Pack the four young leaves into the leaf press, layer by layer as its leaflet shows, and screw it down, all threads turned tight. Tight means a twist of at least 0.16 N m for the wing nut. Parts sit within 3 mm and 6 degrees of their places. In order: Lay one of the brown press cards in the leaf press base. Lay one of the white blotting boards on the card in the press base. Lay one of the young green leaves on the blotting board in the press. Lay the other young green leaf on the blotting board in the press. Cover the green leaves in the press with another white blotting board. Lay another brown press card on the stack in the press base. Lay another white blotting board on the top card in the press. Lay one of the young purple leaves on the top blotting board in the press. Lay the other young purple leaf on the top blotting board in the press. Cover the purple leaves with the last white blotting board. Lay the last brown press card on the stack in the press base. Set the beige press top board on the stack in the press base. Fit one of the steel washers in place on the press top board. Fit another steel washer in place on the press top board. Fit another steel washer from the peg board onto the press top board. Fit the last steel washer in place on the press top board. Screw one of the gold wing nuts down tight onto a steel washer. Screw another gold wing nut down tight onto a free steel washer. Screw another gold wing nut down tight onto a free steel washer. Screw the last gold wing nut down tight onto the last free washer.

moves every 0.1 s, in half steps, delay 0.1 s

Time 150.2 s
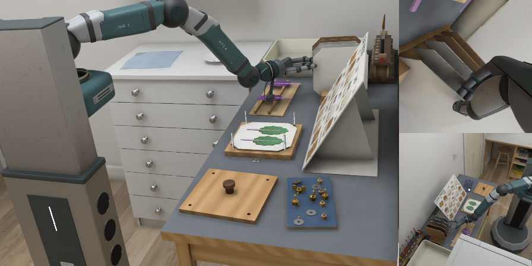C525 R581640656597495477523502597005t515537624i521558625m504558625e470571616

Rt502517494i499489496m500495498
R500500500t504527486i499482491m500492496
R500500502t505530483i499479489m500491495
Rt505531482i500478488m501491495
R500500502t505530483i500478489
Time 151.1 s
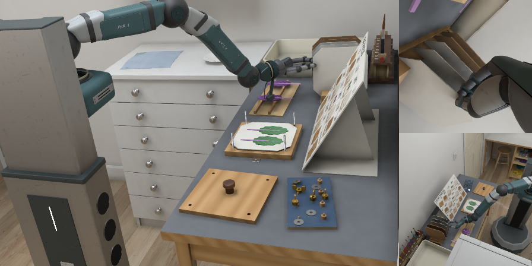C525 R581640656597496477523502597000t516543622i521554624m504554624e470571617

R500448500
R488432502498498500500
R470432505494498502500
R442438512490494502500
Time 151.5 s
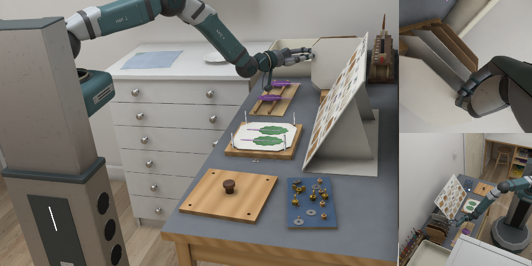C525 R579630657597496478522503597000t516544622i521554624m504555624e469563617

R418446518486492504500
R405450523482490504500
R403450521480490505500
R403450521480488505500
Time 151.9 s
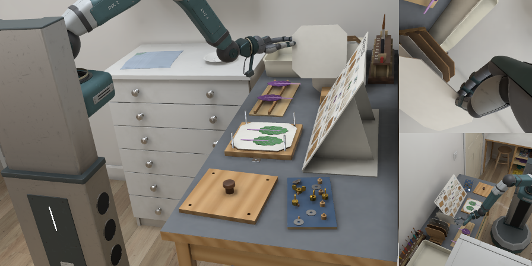C525 R562619661599497485516514598000t516544622i521554624m504555624e462543618

R402450517480488505500
R402456501476490505500
R403464481472490507500
R419478450468494507500
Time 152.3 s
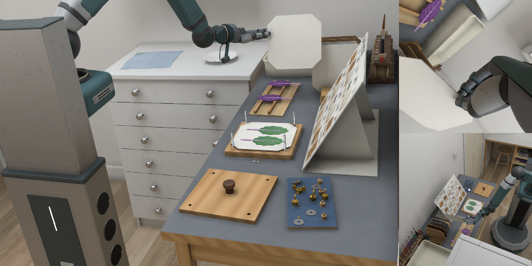C525 R542610663600499493507530595000t516544622i521554624m504555624e450525617

R436492426464498509500
R454504409462502511500
R461510399462504511500
R465514393464504513500
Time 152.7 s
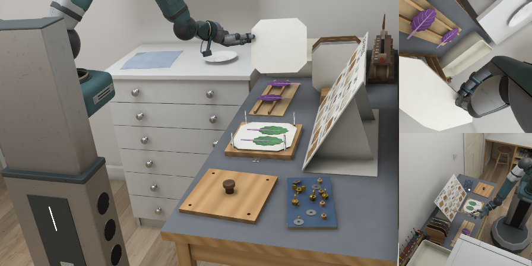C525 R529608649600504494503553585000t516544622i521554624m504555624e440511609

R465514391464504513500
R465514391464504515500
R463514389466504517500
R465512389466504519500
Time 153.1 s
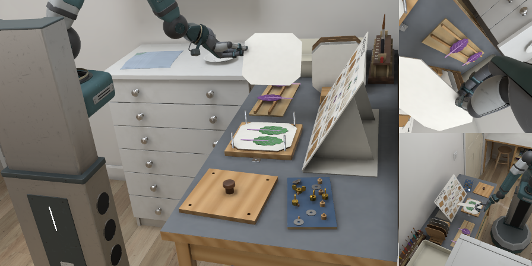C525 R521611628599511490498573569000t516544622i521554624m504555624e433504600

R465512389469504521500
R465512389471504521500
R463512387473504523500
R465512387473504525500
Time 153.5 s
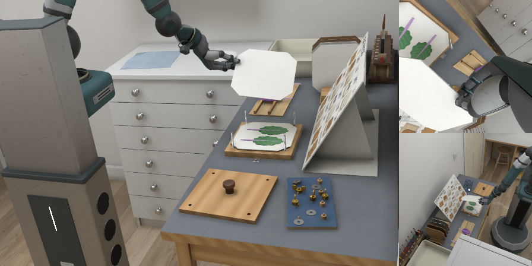C525 R512614606596522485489585552000t516544622i521554624m504555624e426499592

R465512387475504525500
R465514389479506527500
R465512387481506527500
R465512387483506528500
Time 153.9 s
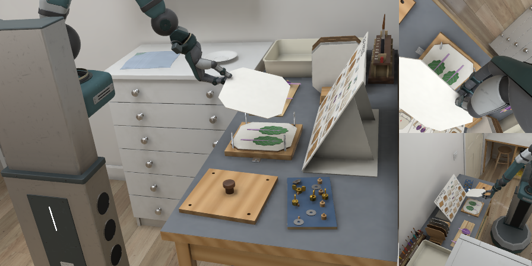C525 R504617585591536478474589538000t516544622i521554624m504555624e420497585

R463510385485506528500
R463510385489506530500t503529483m500490494
R467510393491506528500
R478508427494504518500
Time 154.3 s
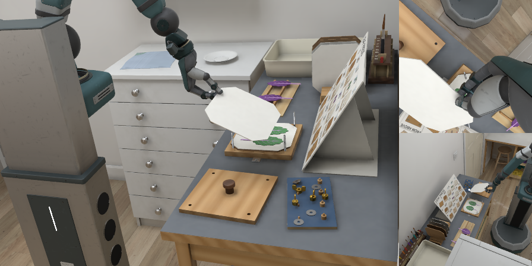C525 R496620563581551471457585530000t515544622i521554624m504555624e418496580

R491504464498504508500
hold
hold
hold
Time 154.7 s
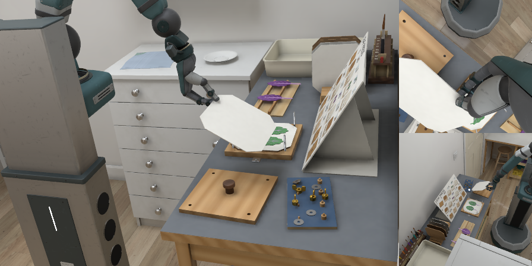C525 R494621557578555469453583530000t515544622i521554624m503554623e418496577

hold
R500500496
hold
hold
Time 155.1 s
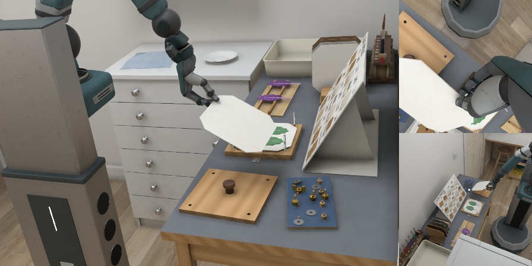C525 R494621556577555469453583530000t515544622i521554624m503554623e418496577

R502500498
hold
hold
B504500500
